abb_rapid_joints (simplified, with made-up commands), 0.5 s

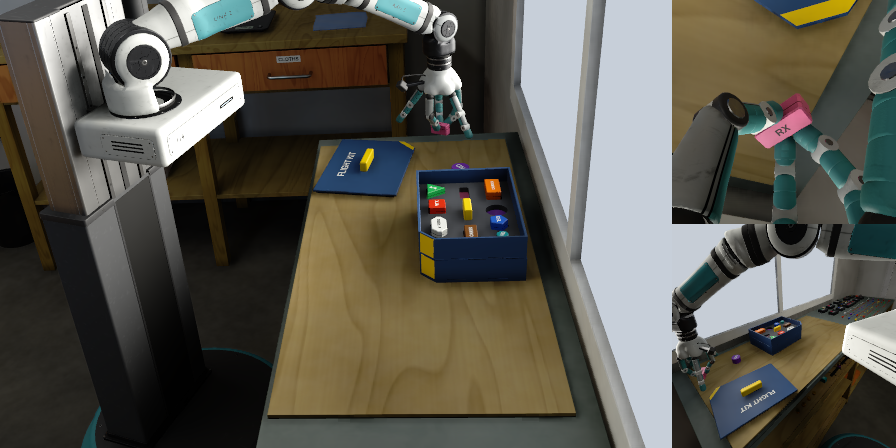R joints -51 72 49 0 59 -23, 509 564 879, 0 0 -100, 27 96 0, 16, tips 0 -15 146, 100 -32 140, 9 13 146, -9 14 145, -101 -33 140. Torso joints 761. Base. Camera 1029 -1208 1708, -37 78 -52, 92 38 -8
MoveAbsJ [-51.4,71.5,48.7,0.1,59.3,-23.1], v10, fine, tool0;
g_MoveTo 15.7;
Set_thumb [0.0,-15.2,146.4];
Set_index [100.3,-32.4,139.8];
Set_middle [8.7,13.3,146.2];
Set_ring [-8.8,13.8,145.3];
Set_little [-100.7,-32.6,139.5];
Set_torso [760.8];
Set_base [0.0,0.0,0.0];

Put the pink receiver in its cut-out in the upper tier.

MoveAbsJ [-43.9,58.5,65.6,-0.3,55.8,-15.0], v300, fine, tool0;
g_MoveTo 0.8;
Set_thumb [0.0,-1.3,138.4];
Set_index [100.1,-32.3,140.1];
Set_middle [3.0,1.6,139.4];
Set_ring [-4.1,4.7,139.9];
Set_little [-100.6,-32.5,139.7];
